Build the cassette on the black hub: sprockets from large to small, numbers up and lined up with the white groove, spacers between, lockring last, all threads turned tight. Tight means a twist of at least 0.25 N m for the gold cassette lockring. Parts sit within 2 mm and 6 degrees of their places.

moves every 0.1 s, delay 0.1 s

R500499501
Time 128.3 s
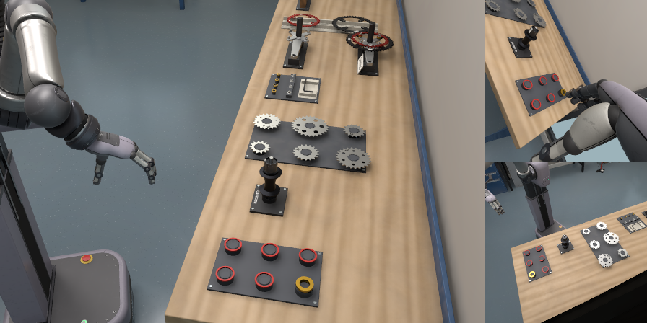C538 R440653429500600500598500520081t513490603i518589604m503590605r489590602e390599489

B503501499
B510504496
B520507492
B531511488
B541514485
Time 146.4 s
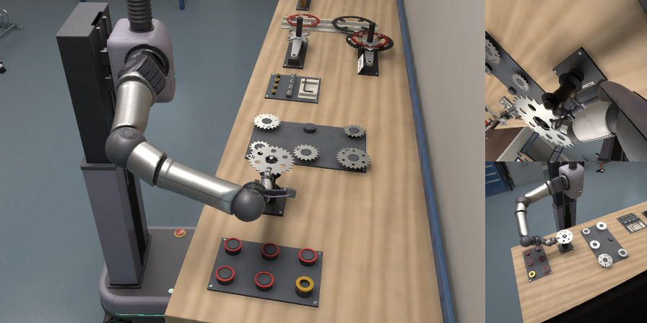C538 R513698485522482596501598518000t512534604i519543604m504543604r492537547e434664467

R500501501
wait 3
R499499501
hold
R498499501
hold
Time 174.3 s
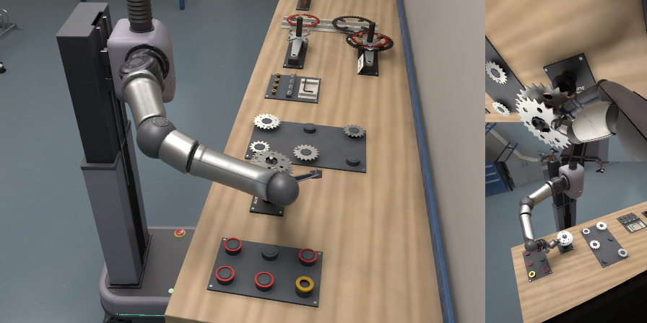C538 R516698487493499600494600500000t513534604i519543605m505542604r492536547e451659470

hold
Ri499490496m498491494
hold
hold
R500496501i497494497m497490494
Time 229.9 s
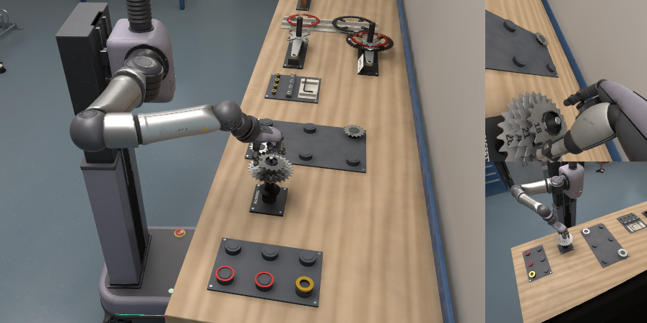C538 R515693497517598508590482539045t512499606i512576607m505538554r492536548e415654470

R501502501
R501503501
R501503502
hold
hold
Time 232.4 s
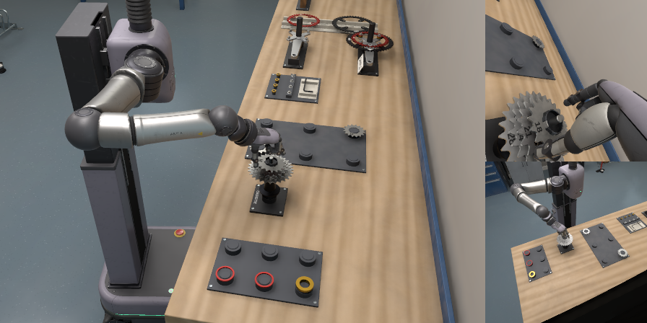C538 R514694497519598509590479539045t512499606i512576607m505538554r492536548e414654470

hold
hold
R502500502
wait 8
R501499501
R501496501
R501494501
R501494501
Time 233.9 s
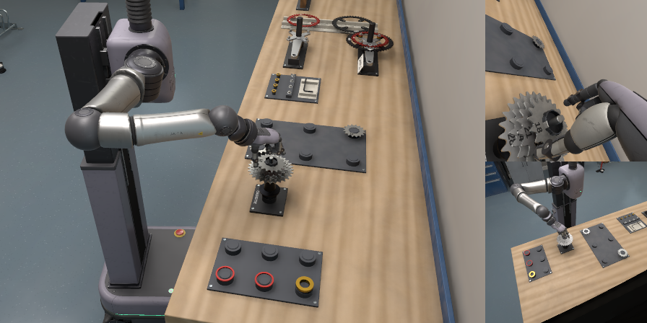C538 R515694497519598509590480539045t512499606i512576607m505538554r492536548e414654470

hold
hold
Rt500496498i500505498m500499508r500498507
Rt500497498i500504498
Rt500498498i500503498
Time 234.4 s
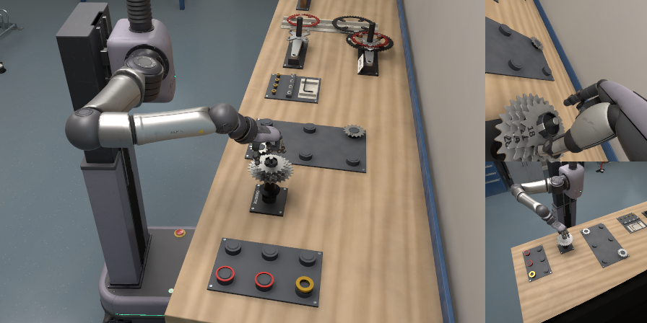C538 R515693497519598509590479539043t513501605i512578606m505537558r492534551e414654470

Rt500503499i500498499
Rt500505500i500495500m500500501r500500501
Rt500506500i500494500
R500498501t500506500i500494500
R500495501t500505500i500495500
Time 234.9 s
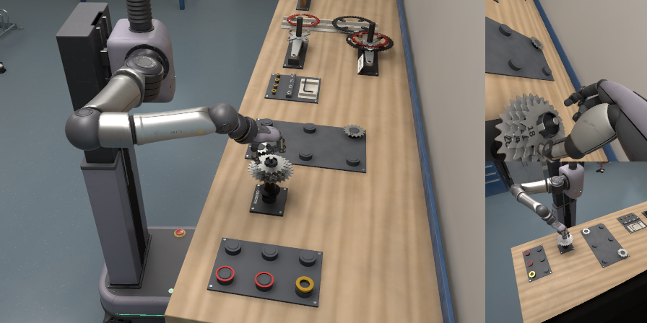C538 R515693497519598509590479539038t513505604i512574605m505536562r492534555e414654470

R500494501t500504500i500494500
Rt500504500i500495500
Rt500504500i500495500
Rt500504500i500495500
Rt500504500i500495500
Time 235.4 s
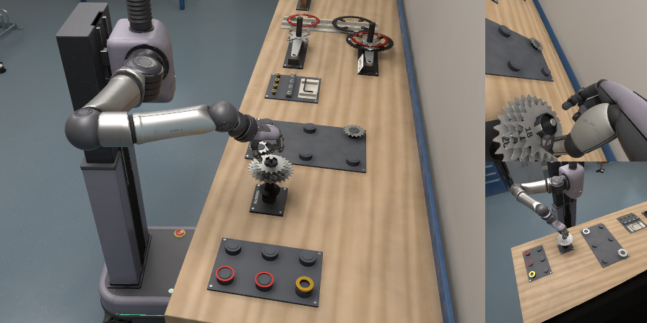C538 R515691497519598509590479539028t512511604i512567605m505536562r492534555e413654470

Rt500504500i500495500
Rt500504500i500495500
Rt500504500i500495500
Rt500504500i500495500
Rt500504500i500495500
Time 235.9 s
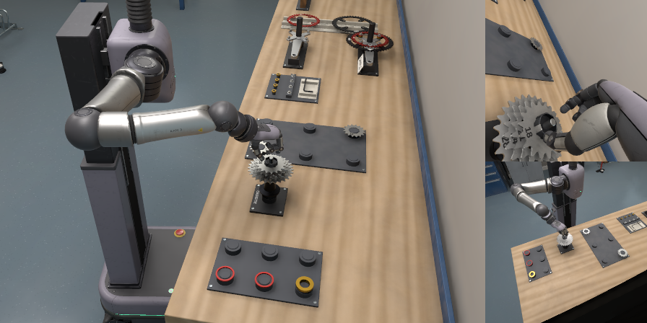C538 R515691497519598509590479539018t513517604i513559605m505536562r492534555e413654470

Ri500495500
Rt500504500i500495500
Ri500495500
Rt500504500i500495500
Rt500504500i501495500
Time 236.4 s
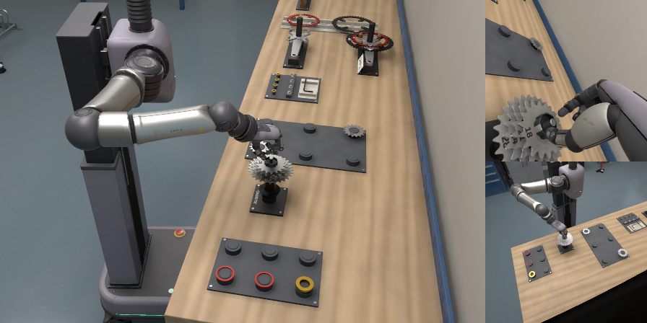C538 R515691497519598509590479539010t513522604i513553605m505536562r492534555e413654470

Rt500504500i501495500
Rt500504500i501495500
Rt500504500i501495500
Rt500504500i501495500
Rt500504500i500495499
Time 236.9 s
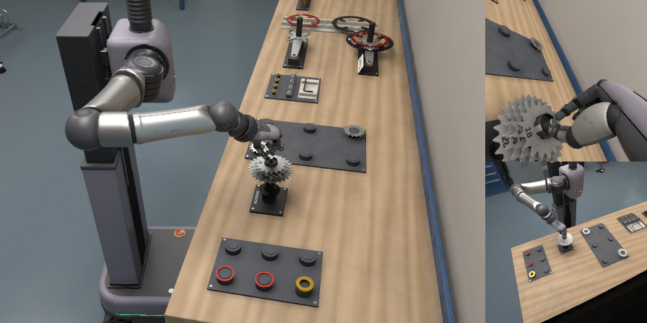C538 R515691497519598509590479539001t513527604i514546606m505536562r492534555e413654470

Rt500502500i500497499
R500499495500502500500t500493500i498514500
R499498486499505501500t499483500i498524500
R498503470499511502500t500479500i499526500
R497512453499517504500
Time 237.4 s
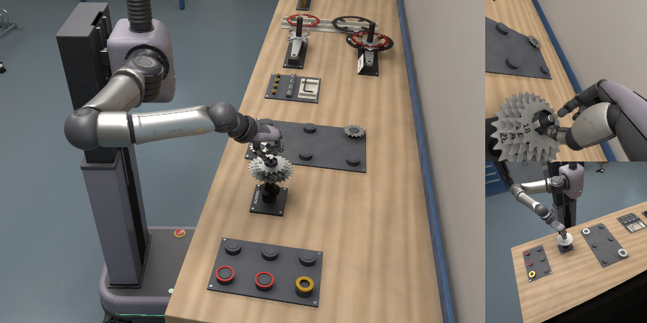C538 R514691495519598508591480537014t513520605i513558606m505536562r492534555e413654470

R496522438499522505500
R495529427498525506500i500503500
R495532422498527506500
R494533420499528507500
R494533419499529506500
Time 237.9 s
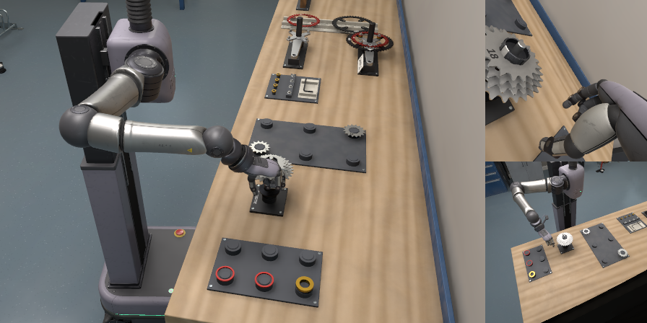C538 R512702465512599501599488504033t513508604i513570605m505536562r492534555e411653471

R494533418499529507500
R495532421500528506500
R496529425500526506500
R496525437500523505500
R497519451500518504500
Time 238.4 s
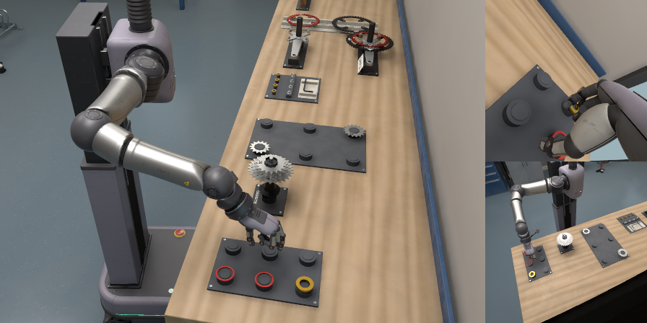C538 R510714434504600499594496467033t513508604i513570605m505536562r492534555e419655469

R498513468500512502500
hold
R500502494
hold
hold
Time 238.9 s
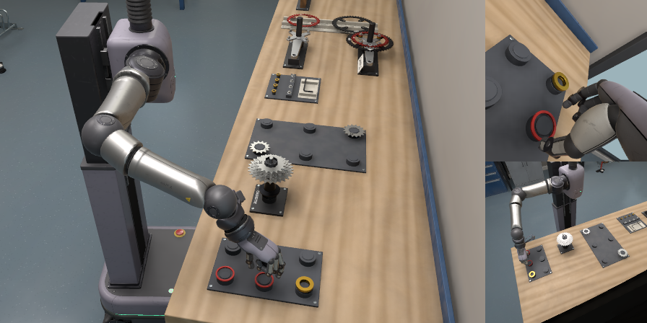C538 R509718426502600499590498457033t513508604i513570605m505536562r492534555e422656468

hold
R500508501
R500516501
R500522501
R500520501
R500514501
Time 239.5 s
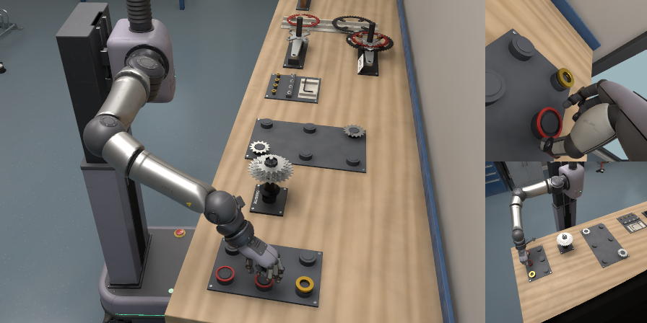C538 R509723426502600499590498457033t513508604i513570605m505536562r492534555e423657468

hold
hold
Rt500505500i500496500
Rt500506500i500495500
Rt500506500i500495500
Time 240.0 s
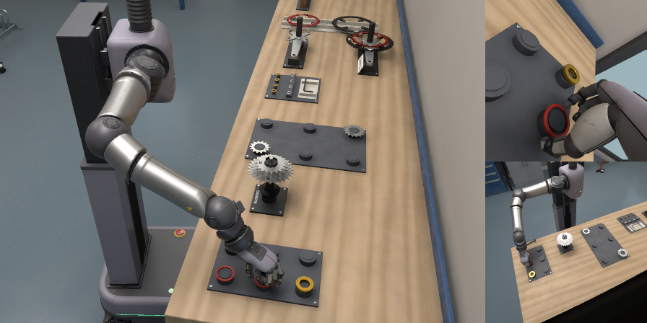C538 R509725426502600499590498457029t513511604i513568605m505536562r492534555e424658468

Rt500505500i500495500
Rt500504500i500495500
Rt499500500i500499500
Rt500503500i500496500m500500499r500500499
Rm500500497r500500498
Rt500505499i500495499
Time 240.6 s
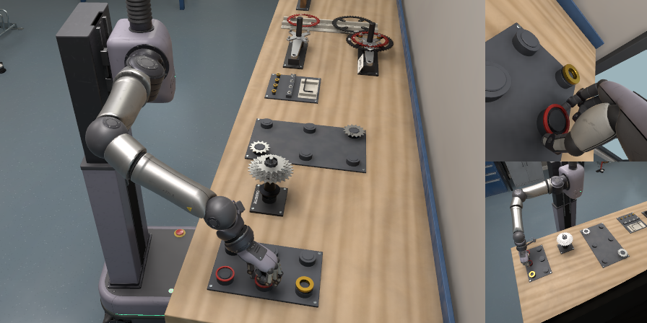C538 R509725426502600499590498457025t513513605i513565606m505536562r492534555e424658468

Rt500506499m500500497r500500497
Rm500500498
Ri501495500m500500498
Rr500501499
hold
hold
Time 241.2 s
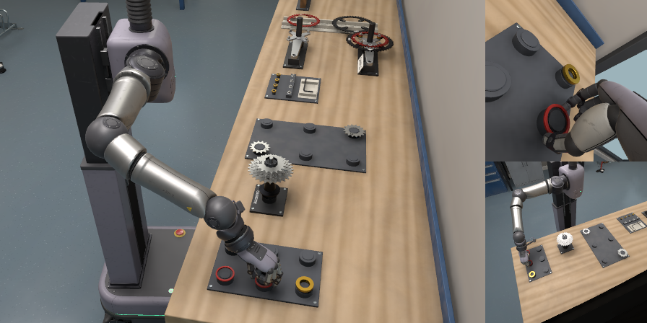C538 R509725426502600499590498457024t512514604i513564606m505537558r492534552e424658468

R501487507
R502474515e491490502
R503461535
R504455554
R506451570
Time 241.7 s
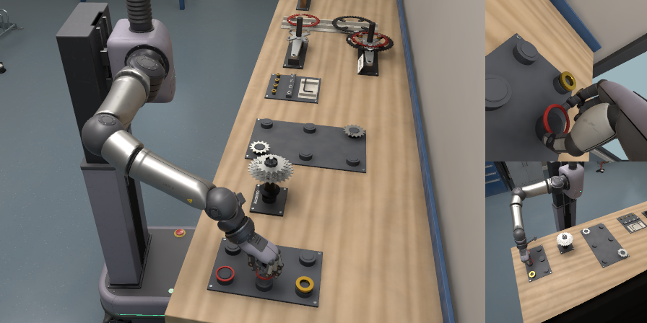C538 R510720430502600499590498457024t512514604i513564606m505536557r492535551e422655468

R507450577
R507450581
R507451582
R507454584
R507459586
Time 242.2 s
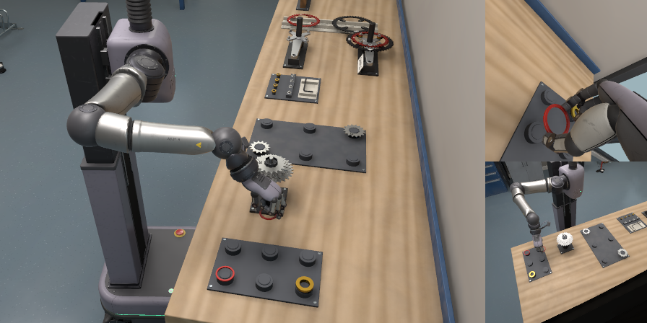C538 R512700459502600499590498457024t512514604i513564606m505536557r492535551e415651470

R507472587t501505500i500495499
R507486583
R505504566
R504515546
R502516526
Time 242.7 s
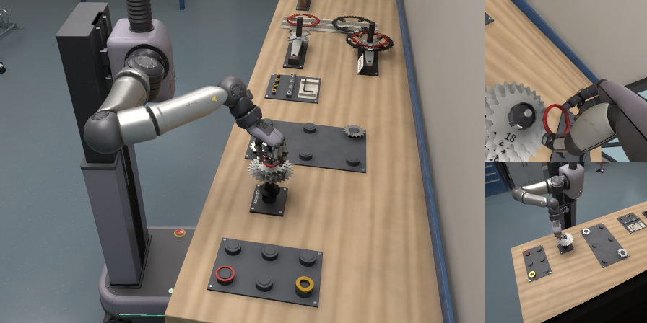C538 R515691493502600499590498457024t513514605i513564605m505536557r492535551e427656467

hold
hold
hold
hold
R500502501
R500503500500501501500
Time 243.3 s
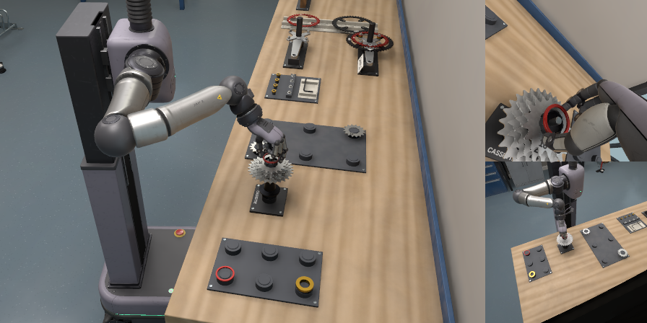C538 R516694498502600499590498457024t513514605i513564605m505536557r492535551e429656467

R500504500
R500504500
R500504501500500500500
R500504501
hold
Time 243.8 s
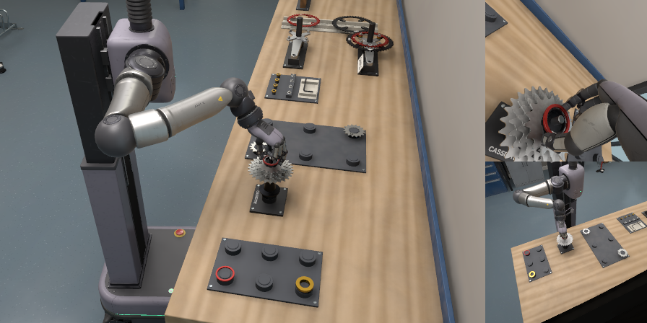C538 R515696497501600499590499457024t513514605i513564605m505536557r492535551e429657467

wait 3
Rt500503500i500498500
Rt500499500i500499500
Rt500498500i500502500
Rt500497500i500503500
Rt500496500i500504500
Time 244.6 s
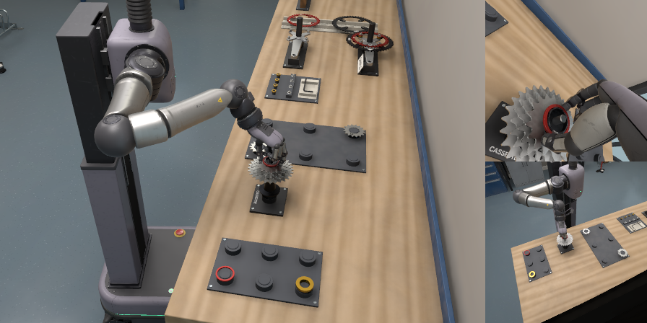C538 R515697497501600499590499457026t513512605i512565605m505536557r492535551e429657467

Rt500495500i500505500m500500501r500500501
Rt500495500m500500503r500499503
Rt500498500i500502500m500500504
Rr500499503
Rm500500502
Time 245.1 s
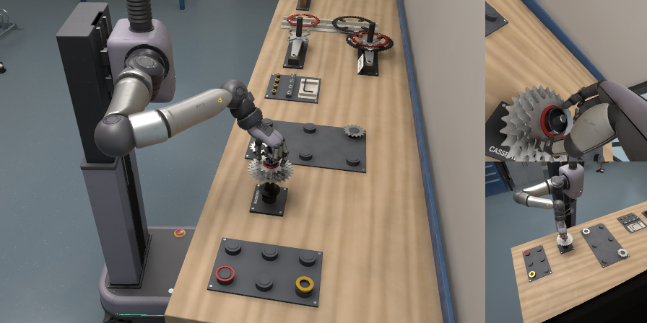C538 R515697497501600499590499457034t513507605i512571605m505536560r492534554e429657467

Rr500500501
Rm500500501
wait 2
R505489504500499500500t500491500i500509500
R512481510500498500500t500488500i500513500
R530483523500494500500i500511500
R547495536500491500500
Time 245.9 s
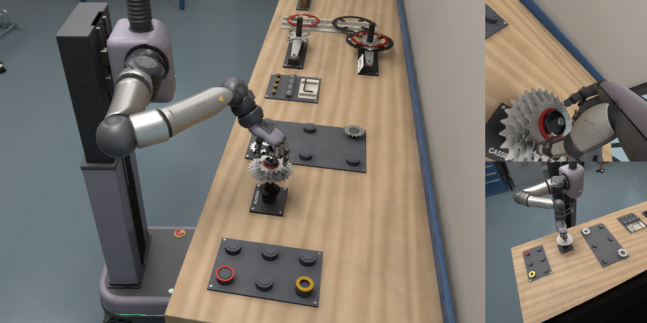C538 R517694499501600499591499458047t513499605i512581606m505536562r492534555e434658467

R562508547500488500500e577529514
R569516553500487500500e581533523
R571520556500486500500e579533532
R570521558500485499500e573529539
R568522560499485499500e567525545
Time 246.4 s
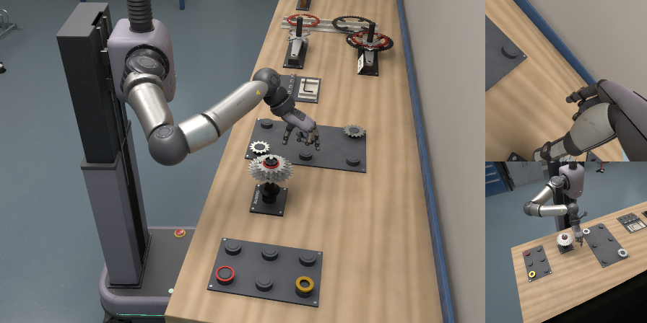C538 R542697517501600500596499473052t513495605i512583606m505536562r492534555e465670476

R566522563499484499500
R562524566499483499500
R559525569500482499500
R554526572500481499500e545510562
R550526574500481499500e539509566
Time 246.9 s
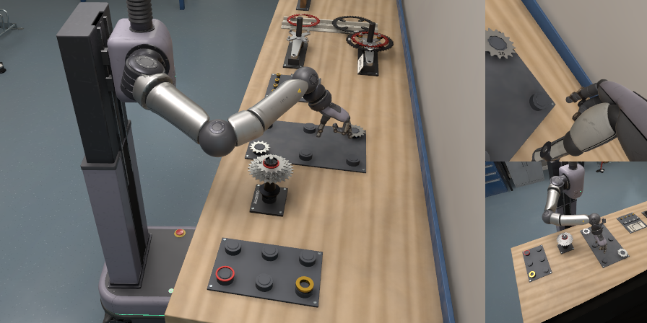C538 R567707542500600500600500496052t513495605i512583606m505536562r492534555e488675497

R544526574500481499500e533508569
R539525570500482498500e527505569
R531520559500485498500
R523515545500489498500
R513509527
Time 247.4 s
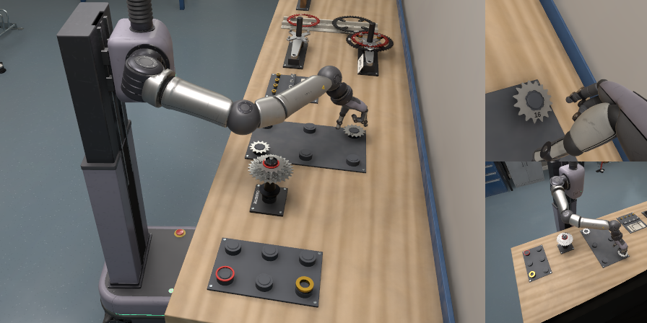C538 R583716567500600500598500518052t513495605i512583606m505536562r492534555e498677519

R506504513500497499500
hold
hold
hold
hold
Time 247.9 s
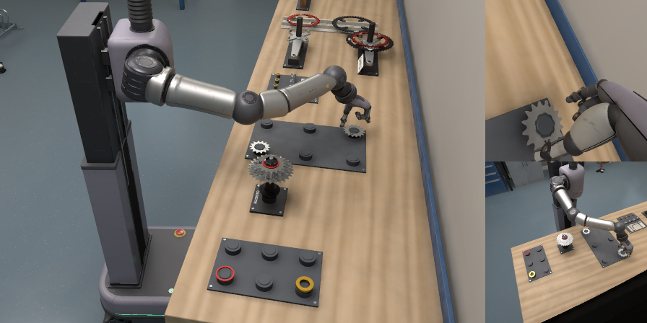C538 R587718573501600500597499524052t513495605i512583606m505536562r492534555e500676527

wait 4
R498507500
R498515499
R498520499
R499519500
R499513501
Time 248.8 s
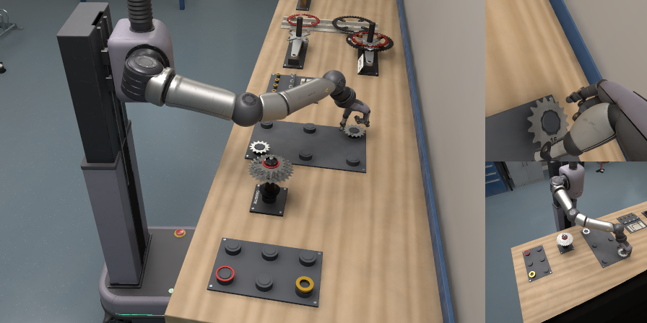C538 R586723573501600500597499524052t513495605i512583606m505536562r492534555e499678527

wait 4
R499500500
Rt500504500i500497500
Ri500496500
Rt500504500
R499500501t500504500i500497500
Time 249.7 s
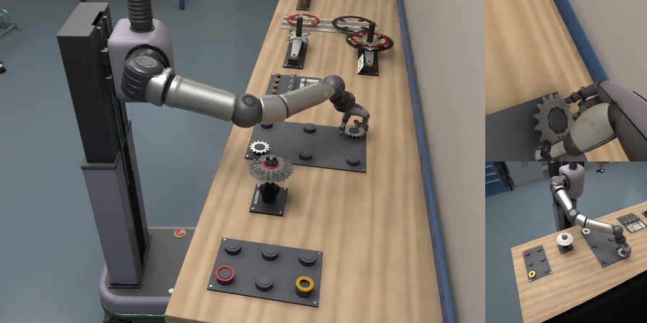C538 R586726573501600500597499524047t513499605i512580606m505536562r492534555e499679528

Rt500504500i500496500
Rt500499500
R499499501t500503500
Rt500507501i501494501m500500498r500500498
Rt500509501i500495501m500500497
Ri500494501r500500497
Rt500507500m500500497
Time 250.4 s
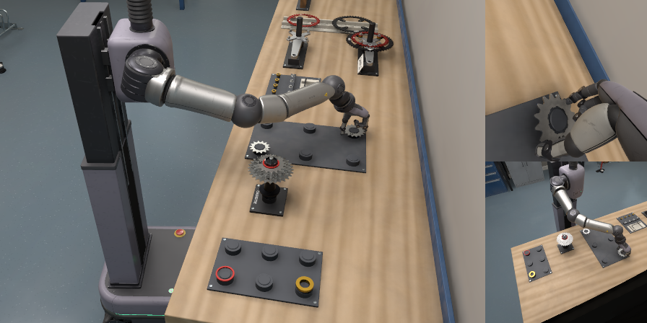C538 R586726573501600500597499524043t513501605i513578606m505536560r492534554e499679528

Ri500492500m500500497r500500498
Rr500500498
hold
Ri501494501m500500497r500500498
R497493498500501500500
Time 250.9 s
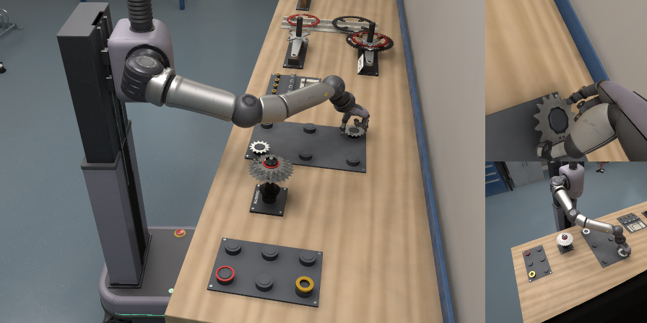C538 R586726573501600500597499524043t513501604i512577605m505536557r492534551e499679528

R493481494500503500500e498498486
R482471483500508500500m500501499r500501499e494497468
R468464467500515500500e487498449
R455462453500522500500e480496436
R445461442500526500500e473494431
